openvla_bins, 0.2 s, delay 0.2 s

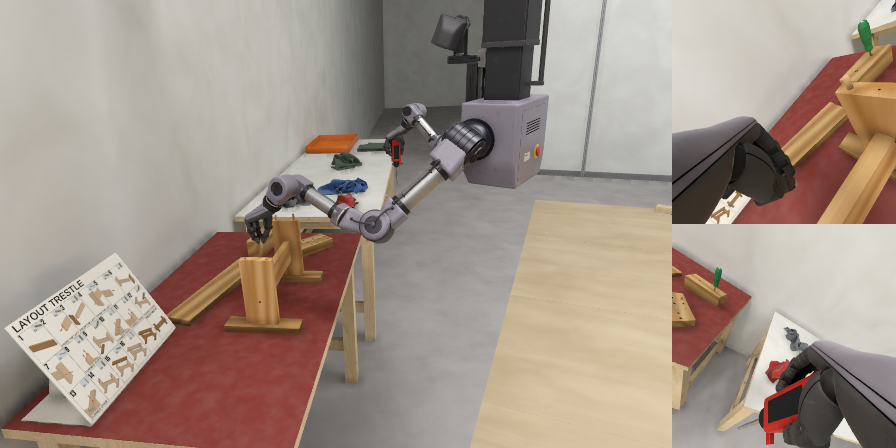R 279 -335 2239, 6 94 34, -91 -9 40, 31, tips -7 19 121, 22 61 123, 5 70 125, -13 77 122, -32 65 110. L -252 51 1585, 0 95 31, 89 15 -43, 0, tips 15 -39 124, 21 -51 125, 5 -54 125, -12 -42 56, -28 -40 50. Base. Camera 801, -6 -94 -34

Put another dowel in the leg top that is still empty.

128 128 128 128 128 128 42 128 128 128 128 128 128 128 128 128 128 127 127 127 129 129 126 125 116 127 115 123 1 128 128 128 128 128 128 128 128 128 128 128 128 128 128 128 128 128 128
